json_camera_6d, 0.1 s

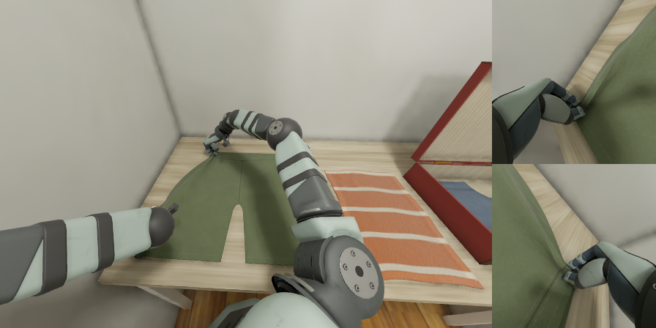R -158 -47 777, -1 74 68, -98 -13 13, 2, tips 12 29 105, 18 43 106, 4 42 105, -11 40 103. L -298 237 476, -1 72 69, 98 15 -15, 0, tips 14 -29 105, 18 -41 105, 4 -41 105, -10 -38 103. Base. Head -43 43. Camera 513, 0 -73 -68
{"right": {"position": [-0.158, -0.047, 0.777], "rotation": [-0.187, 0.663, -0.725, -0.982, -0.135, 0.130], "gripper": 0.002, "thumb": [0.012, 0.029, 0.105], "index": [0.018, 0.043, 0.106], "middle": [0.004, 0.042, 0.105], "ring": [-0.011, 0.040, 0.103]}, "left": {"position": [-0.298, 0.237, 0.476], "rotation": [0.214, -0.673, 0.709, 0.977, 0.154, -0.149], "gripper": 0.000, "thumb": [0.014, -0.029, 0.105], "index": [0.018, -0.041, 0.105], "middle": [0.004, -0.041, 0.105], "ring": [-0.010, -0.038, 0.103]}, "base": [0.000, 0.000, 0.000], "head": [-0.752, 0.752]}

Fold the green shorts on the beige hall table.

{"right": {"position": [-0.156, -0.048, 0.775], "rotation": [-0.189, 0.661, -0.726, -0.982, -0.134, 0.133], "gripper": 0.000, "thumb": [0.018, 0.069, 0.080], "index": [0.015, 0.019, 0.092], "middle": [0.005, 0.030, 0.098], "ring": [-0.010, 0.039, 0.103]}, "left": {"position": [-0.296, 0.233, 0.473], "rotation": [0.214, -0.670, 0.711, 0.977, 0.154, -0.150], "gripper": 0.000, "thumb": [0.019, -0.069, 0.081], "index": [0.014, -0.017, 0.091], "middle": [0.004, -0.028, 0.098], "ring": [-0.010, -0.039, 0.102]}, "base": [0.000, 0.000, 0.000], "head": [-0.749, 0.752]}
